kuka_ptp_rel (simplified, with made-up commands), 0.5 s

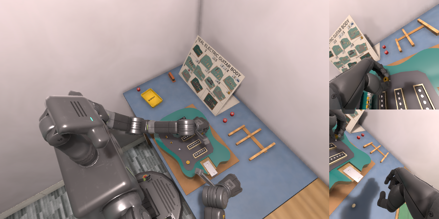R joints 18 59 -31 133 34 -78 48, 379 -248 957, 0 0 -100, 100 8 0, 12, tips 18 28 106, 17 66 107, 7 44 74, -10 40 66, -21 39 60. L joints 27 4 -43 101 -10 -97 54, 468 35 904, 2 0 -100, -97 -24 -2, 9, tips 14 -34 124, 24 -57 125, 6 -58 125, -10 -43 56, -22 -42 51. Torso joints 379. Base. Camera 126 -319 1890, 21 50 -84, 86 -51 -9

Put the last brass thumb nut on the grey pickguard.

R: GRIP(12.1)
L: PTP_REL {A1 -0.23, A2 0.03, A3 -0.10, A4 -0.30, A5 -0.13, A6 0.47, A7 0.18}
L: GRIP(0.3)
